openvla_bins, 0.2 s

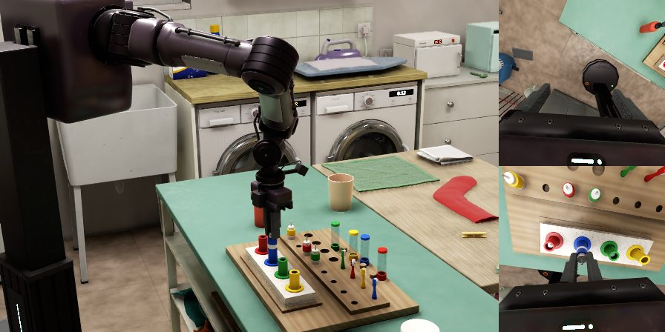R 56 160 1629, 5 95 32, 55 25 -80, 15. L -378 -360 1956, 3 95 32, 69 21 -69, 110. Base. Camera 809, -3 -95 -32

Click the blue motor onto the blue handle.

128 128 128 128 128 128 0 128 128 128 128 128 128 255 128 128 128
